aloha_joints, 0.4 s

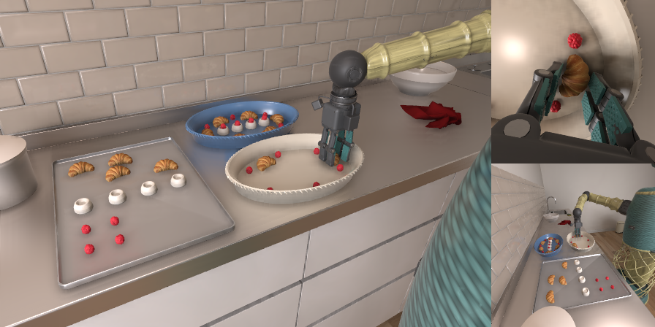R joints 118 63 56 126 95 77 68, 581 -293 29, -1 -1 -100, -15 -99 1, 40. Torso joints 609. Base. Camera 107 366 475, 68 -51 -53, -60 -80 1
[2.067, 1.099, 0.973, 2.207, 1.663, 1.339, 1.180, 0.36, 0.609, 0.000, 0.000, 0.000]

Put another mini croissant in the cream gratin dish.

[2.107, 1.056, 1.042, 2.177, 1.754, 1.399, 1.093, 0.00, 0.609, 0.000, 0.000, 0.000]
